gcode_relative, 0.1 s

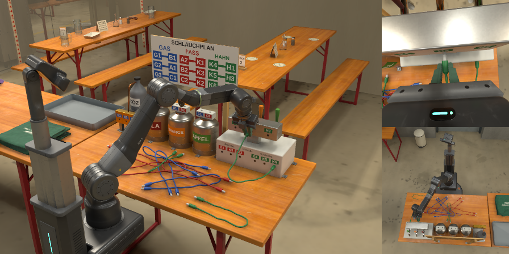R 715 -339 206, 42 1 -91, 1 -100 0, 15. Base. Camera -946 -1060 1099, 76 48 -43, 53 -85 -1

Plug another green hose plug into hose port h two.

G91 G1 X3.8 Y0.1 Z-0.2 A0.1 B-0.5 C0.0 S0.1
